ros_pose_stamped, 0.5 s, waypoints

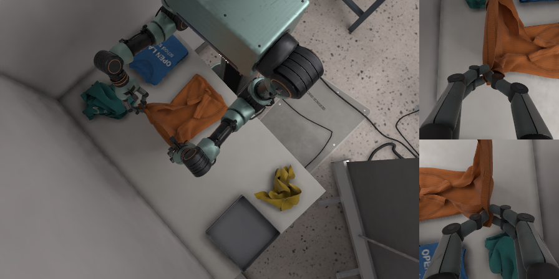R 385 -112 195, 13 49 -86, 99 -9 11, 0, tips 0 -8 142, 12 7 144, -12 9 145. L 402 99 194, 6 -44 -90, -99 9 -11, 0, tips 0 0 144, 12 -8 148, -12 -13 145. Base. Camera 383 246 1322, -8 -7 -99, -69 73 0
right_pose: {position: {x: 0.3850, y: -0.1122, z: 0.1954}, orientation: {x: -0.701, y: -0.662, z: -0.225, w: 0.137}}
right_gripper: {position: 0.0000}
right_thumb: {thumb_x: 0.0000, thumb_y: -0.0079, thumb_z: 0.1425}
right_index: {index_x: 0.0115, index_y: 0.0073, index_z: 0.1443}
right_middle: {middle_x: -0.0115, middle_y: 0.0087, middle_z: 0.1451}
left_pose: {position: {x: 0.4020, y: 0.0988, z: 0.1944}, orientation: {x: 0.649, y: -0.725, z: 0.189, w: 0.130}}
left_gripper: {position: 0.0000}
left_thumb: {thumb_x: 0.0000, thumb_y: 0.0005, thumb_z: 0.1443}
left_index: {index_x: 0.0115, index_y: -0.0076, index_z: 0.1483}
left_middle: {middle_x: -0.0115, middle_y: -0.0127, middle_z: 0.1448}
base: {forward: 0.0000, left: 0.0000, turn_left: 0.000}

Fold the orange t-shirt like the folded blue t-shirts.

right_pose: {position: {x: 0.3909, y: -0.1118, z: 0.1932}, orientation: {x: -0.703, y: -0.662, z: -0.220, w: 0.137}}
right_thumb: {thumb_x: 0.0000, thumb_y: 0.0129, thumb_z: 0.1304}
right_index: {index_x: 0.0115, index_y: -0.0082, index_z: 0.1370}
right_middle: {middle_x: -0.0115, middle_y: -0.0102, middle_z: 0.1359}
left_pose: {position: {x: 0.4080, y: 0.0993, z: 0.1923}, orientation: {x: 0.649, y: -0.726, z: 0.189, w: 0.129}}
left_thumb: {thumb_x: 0.0000, thumb_y: -0.0109, thumb_z: 0.1382}
left_index: {index_x: 0.0115, index_y: 0.0077, index_z: 0.1412}
left_middle: {middle_x: -0.0115, middle_y: -0.0073, middle_z: 0.1425}
